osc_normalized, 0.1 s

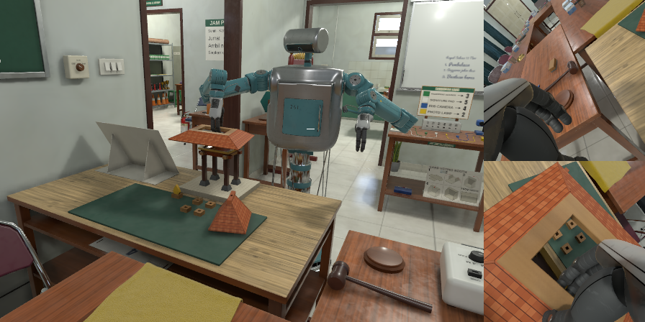R 476 -332 299, -45 -3 -89, 89 0 -45, 25, tips 15 26 124, 21 66 126, 4 65 126. L 460 269 264, 8 0 -100, -100 1 -8, 45, tips 15 -17 124, 21 -77 125, 4 -77 126. Base. Camera 1831 150 592, -92 -25 -30, -27 96 2

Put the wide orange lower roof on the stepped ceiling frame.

[0.000, 0.000, 0.000, 0.000, 0.000, 0.000, 0.79, 0.000, 0.000, 0.000, 0.000, 0.000, 0.000, 0.000, 0.000, 0.000, 0.000, 0.000, 0.000, 0.000, 0.000, 0.000, 0.06, 0.000, 0.000, 0.000, 0.000, 0.000, 0.000, 0.000, 0.000, 0.000, 0.009, 0.145, -0.072]
